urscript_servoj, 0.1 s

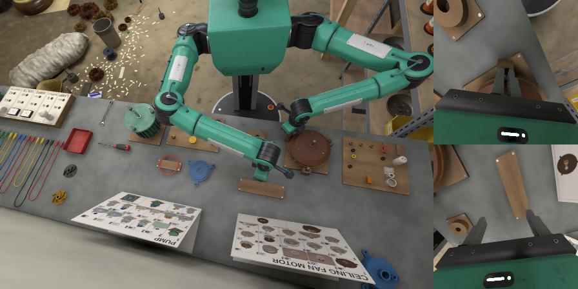R joints 101 8 -103 76 -77 81 -2, 632 46 933, 0 0 -100, 93 -36 0, 80. L joints 99 50 -112 131 -95 75 -64, 420 197 853, 0 0 -100, -58 81 0, 8. Torso joints 563. Base. Camera 864 -38 1810, -38 -11 -92, -2 99 -12
servoj([1.7618, 0.1336, -1.7987, 1.3325, -1.3407, 1.4173, -0.0416]) # right
rq_move(69) # right
servoj([1.7320, 0.8778, -1.9472, 2.2916, -1.6653, 1.3124, -1.1156]) # left
rq_move(238) # left
set_torso([0.563])
set_base([0.000, 0.000, 0.0000])

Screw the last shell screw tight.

servoj([1.7646, 0.1335, -1.7968, 1.3318, -1.3385, 1.4204, -0.0421]) # right
servoj([1.7509, 0.8883, -1.9637, 2.2961, -1.6565, 1.3044, -1.5968]) # left
rq_move(244) # left
set_torso([0.561])
